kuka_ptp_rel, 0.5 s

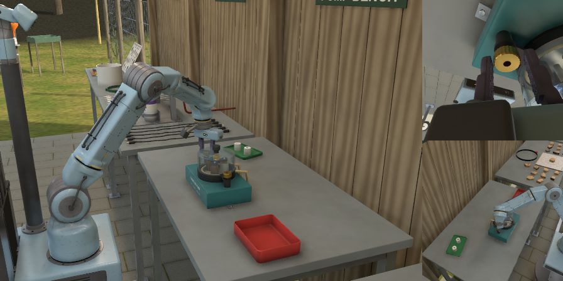R joints -4 34 32 89 -40 74 -18, 549 230 116, 0 0 -100, 63 -78 0, 35. Torso joints 394. Base. Camera 91 -1230 671, 30 90 -32, 95 -32 -1

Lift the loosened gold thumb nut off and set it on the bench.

PTP_REL {A1 -8.34, A2 0.06, A3 -13.53, A4 -4.14, A5 8.00, A6 0.44, A7 53.26}
